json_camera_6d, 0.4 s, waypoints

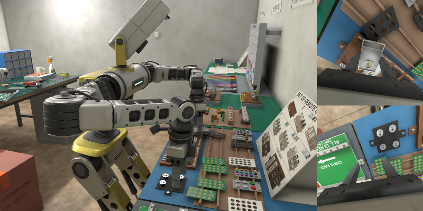R 62 208 716, 1 95 31, 34 -29 90, 62. L 178 100 1138, 3 97 23, 21 22 -95, 55. Base. Camera 1300, -1 -95 -30
{"right": {"position": [0.062, 0.208, 0.716], "rotation": [-0.942, -0.096, 0.322, 0.336, -0.290, 0.896], "gripper": 0.062}, "left": {"position": [0.178, 0.100, 1.138], "rotation": [0.978, -0.080, 0.193, 0.206, 0.222, -0.953], "gripper": 0.055}, "base": [0.000, 0.000, 0.000]}

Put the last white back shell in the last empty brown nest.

{"right": {"position": [0.062, 0.208, 0.715], "rotation": [-0.945, -0.090, 0.315, 0.328, -0.291, 0.899], "gripper": 0.062}, "left": {"position": [0.150, 0.107, 1.174], "rotation": [0.968, 0.026, -0.251, -0.250, 0.227, -0.941], "gripper": 0.053}, "base": [0.000, 0.000, -0.001]}
